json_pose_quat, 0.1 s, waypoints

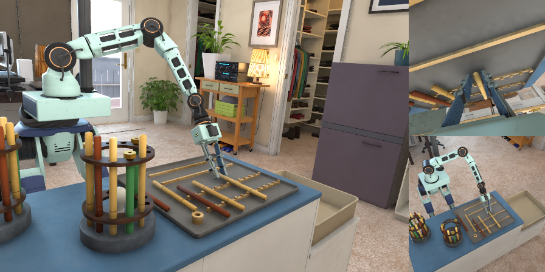R 535 379 733, 57 -2 -82, 3 100 0, 28. Base. Camera 1232 -363 1131, -71 66 -25, 67 74 7
{"arm": {"position": [0.535, 0.379, 0.733], "rotation": [0.298, 0.014, 0.954, -0.004], "gripper": 0.028}, "base": [0.000, 0.000, 0.000]}

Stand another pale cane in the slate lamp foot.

{"arm": {"gripper": 0.000}}
